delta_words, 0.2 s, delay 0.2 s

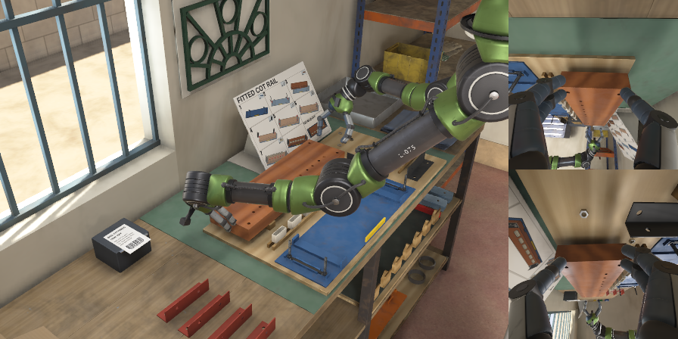R 262 935 1684, -27 86 -42, 84 0 -54, 80, tips 0 -49 145, 12 48 146, -12 48 147. L -120 925 1199, 35 86 37, -73 0 69, 79, tips 0 49 146, 12 -47 147, -12 -47 147. Base. Camera 1033, -1 54 84, 100 2 0

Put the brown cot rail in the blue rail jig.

R right 0 tipaway 0t500500501i500500501m500500500 L down 10 tipleft 1 open 1m500500500 B500500500
